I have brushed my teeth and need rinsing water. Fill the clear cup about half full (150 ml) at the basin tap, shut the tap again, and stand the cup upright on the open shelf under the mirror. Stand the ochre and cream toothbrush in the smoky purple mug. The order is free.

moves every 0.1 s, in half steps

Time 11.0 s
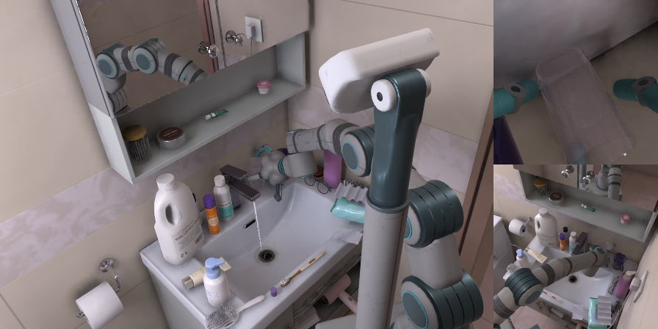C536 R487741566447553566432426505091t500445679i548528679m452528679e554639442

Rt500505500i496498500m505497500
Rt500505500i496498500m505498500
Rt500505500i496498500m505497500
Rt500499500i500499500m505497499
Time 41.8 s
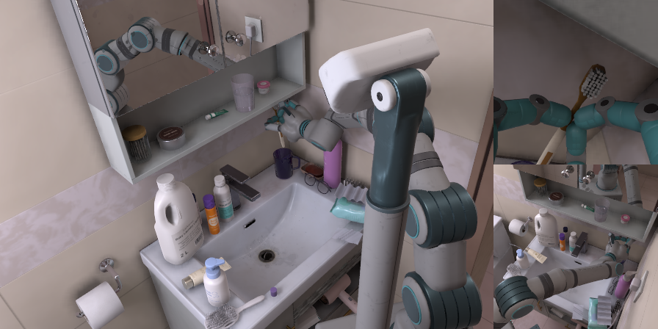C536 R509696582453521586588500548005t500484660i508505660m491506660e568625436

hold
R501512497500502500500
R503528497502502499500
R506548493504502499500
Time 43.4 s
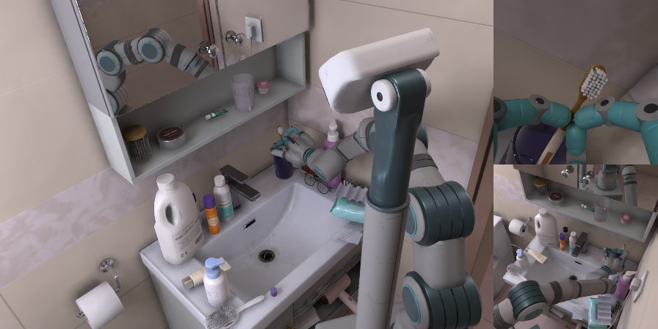C536 R512719579455519587589495546005t500484660i508505660m491506660e569635442

Rt500500499i502501499m498500499
Rt500498500i506504500m494503500
R500500500t500497501i508504501m493503501
Ri507504501m494503501
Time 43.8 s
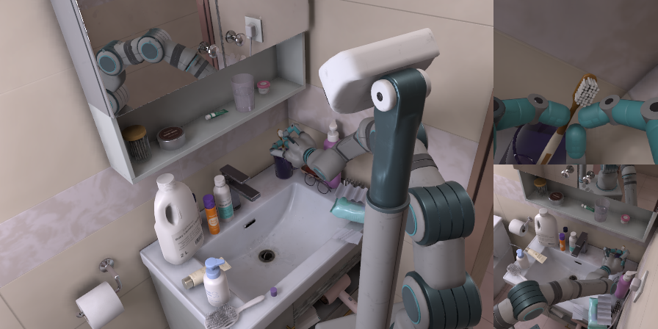C536 R512719579455519587589495546013t500482660i513508660m487508660e569635442

Ri503502501
hold
hold
R502496495t500494500i505503500m495503500
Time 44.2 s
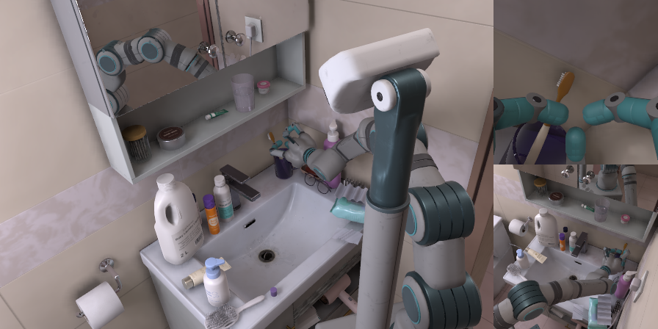C536 R512719579455519587589495546019t500481661i516510661m483510660e569635442

R509490484
R512484471499500498500t500490500i509505500m491505501
R513482463t500488506i517510514m483510514
R511476452495500498500t500479518i518510517m482510517
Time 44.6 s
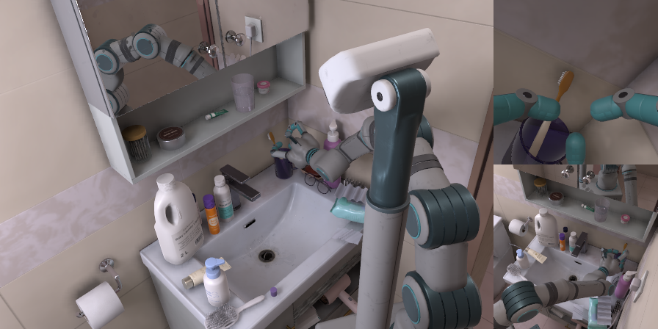C536 R514716573456519587588495546043t500469663i527516665m473516665e570631437

R509470441490500496500m487507513
R507460426487500494500i506504506m494504506
R506458412484500493500
R506456412484500491500
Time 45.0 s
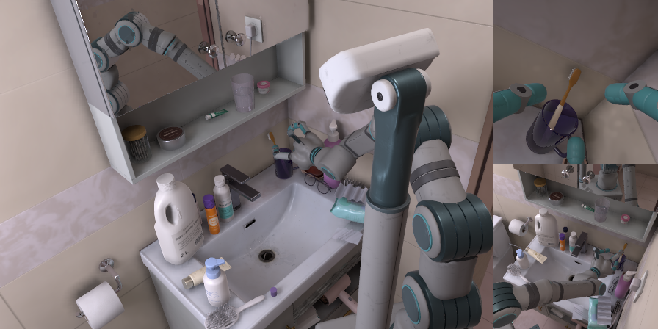C536 R516710560456527586588495546074t500453680i540524679m459524678e571618421

R504460419486500491500
R505468436487500494500
R502478456490500497500
R501488476495500498500
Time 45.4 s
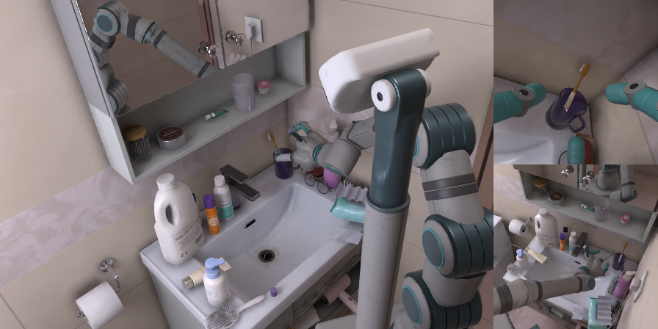C536 R517702543458538583588496547075t500453679i541524679m459524679e573609406

hold
R499498498
hold
hold
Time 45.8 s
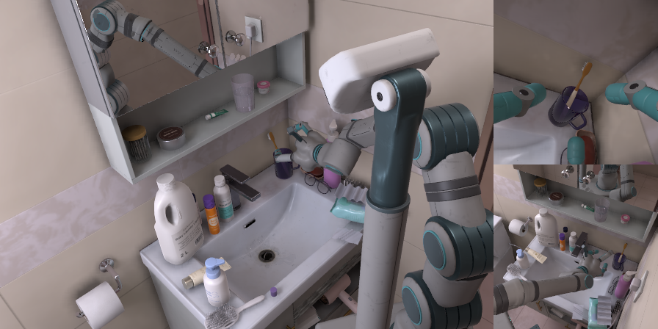C536 R517702541458539582588495547075t500453679i541524679m459524679e573609405

hold
hold
hold
hold
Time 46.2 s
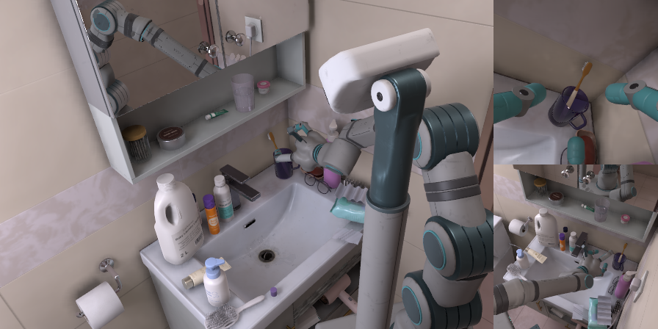C536 R517702541458539582588495547075t500453679i541524679m459524679e573609405

hold
hold
hold
hold
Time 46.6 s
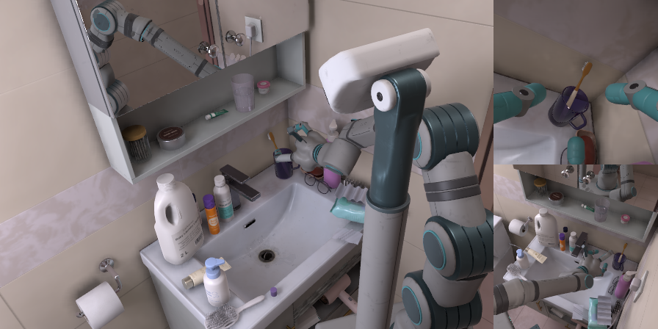C536 R517702541458539582588495547075t500453679i541524679m459524679e573609405

hold
hold
hold
hold
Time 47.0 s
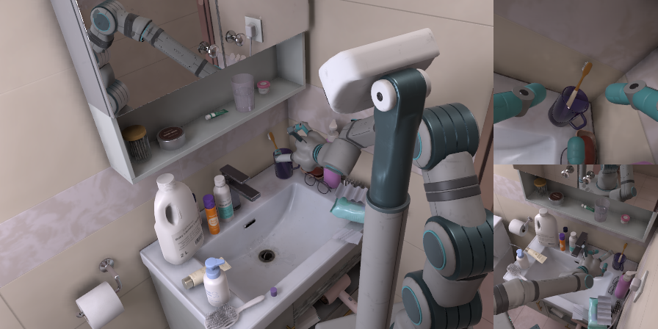C536 R517702541458539582588495547075t500453679i541524679m459524679e573609405

done
